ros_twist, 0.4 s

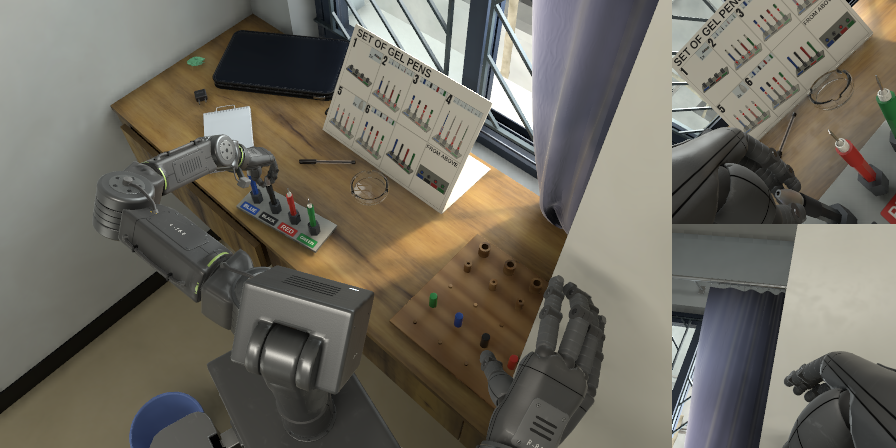R 234 -120 1640, 53 74 -42, 65 -3 76, 81, tips 13 -10 103, 18 89 104, 3 90 105, -11 90 102, -24 88 86. L 244 669 1009, -1 0 -100, -96 -26 1, 7, tips 13 -29 104, 20 -50 105, 5 -49 105, -8 -35 51, -18 -34 47. Base. Camera 5 -276 2165, 22 53 -82, 87 -49 -8

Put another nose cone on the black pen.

right_twist: {linear: {x: 0.000, y: 0.000, z: 0.000}, angular: {x: 0.00, y: 0.00, z: 0.00}}
right_gripper: {position: 0.081}
right_thumb: {thumb_x: 0.000, thumb_y: 0.000, thumb_z: 0.000}
right_index: {index_x: 0.000, index_y: 0.000, index_z: 0.000}
right_middle: {middle_x: 0.000, middle_y: 0.000, middle_z: 0.000}
right_ring: {ring_x: 0.000, ring_y: 0.000, ring_z: 0.000}
right_little: {little_x: 0.000, little_y: 0.000, little_z: 0.000}
left_twist: {linear: {x: 0.002, y: 0.001, z: -0.001}, angular: {x: 0.00, y: 0.01, z: -1.83}}
left_gripper: {position: 0.000}
left_thumb: {thumb_x: 0.000, thumb_y: 0.000, thumb_z: 0.000}
left_index: {index_x: 0.000, index_y: 0.000, index_z: 0.000}
left_middle: {middle_x: 0.000, middle_y: 0.000, middle_z: 0.000}
left_ring: {ring_x: 0.000, ring_y: 0.000, ring_z: 0.000}
left_little: {little_x: 0.000, little_y: 0.000, little_z: 0.000}
cmd_vel: {linear: {x: 0.000, y: 0.000}, angular: {z: 0.000}}
